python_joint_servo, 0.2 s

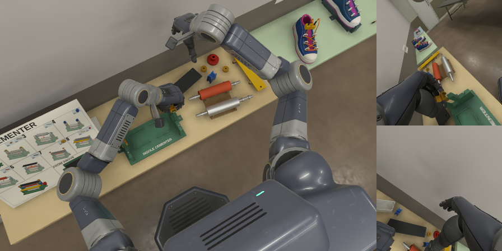R joints 38 82 -53 90 54 -98 36, 574 -206 1197, 0 0 -100, 100 0 0, 96, tips 15 -12 123, 21 106 124, 4 106 125, -13 107 122, -28 104 102. L joints 6 64 -66 72 77 -72 -36, 477 -105 1003, 1 2 -100, 2 100 2, 17, tips 16 -29 124, 22 -61 126, 4 -62 125, -12 -59 122, -27 -58 109. Torso joints 660. Base. Camera 140 46 1908, 26 -18 -95, -49 -87 2
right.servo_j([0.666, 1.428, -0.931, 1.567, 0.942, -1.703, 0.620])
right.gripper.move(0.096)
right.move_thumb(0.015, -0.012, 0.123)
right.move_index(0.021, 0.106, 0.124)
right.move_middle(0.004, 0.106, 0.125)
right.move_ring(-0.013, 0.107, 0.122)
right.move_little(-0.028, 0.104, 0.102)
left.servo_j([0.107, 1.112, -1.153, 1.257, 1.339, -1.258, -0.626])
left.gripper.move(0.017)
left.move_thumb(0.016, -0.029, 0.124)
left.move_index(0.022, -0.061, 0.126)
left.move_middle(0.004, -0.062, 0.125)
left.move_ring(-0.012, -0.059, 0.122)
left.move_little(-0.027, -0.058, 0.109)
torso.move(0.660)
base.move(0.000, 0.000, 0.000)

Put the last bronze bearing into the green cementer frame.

left.servo_j([0.108, 1.103, -1.156, 1.254, 1.333, -1.251, -0.632])
left.gripper.move(0.002)
left.move_thumb(0.016, -0.046, 0.120)
left.move_index(0.021, -0.050, 0.122)
left.move_middle(0.004, -0.060, 0.125)
left.move_ring(-0.012, -0.055, 0.121)
